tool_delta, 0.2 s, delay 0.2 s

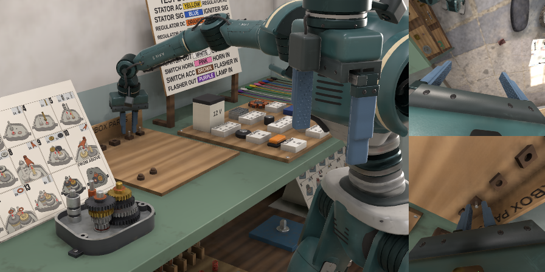R -234 591 1749, -6 99 16, -94 0 -34, 22. L 137 217 626, 0 100 0, 33 0 -95, 110. Base. Camera 635, 0 33 94, 100 0 0

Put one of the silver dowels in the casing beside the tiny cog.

R501500504500500500500 L500500500
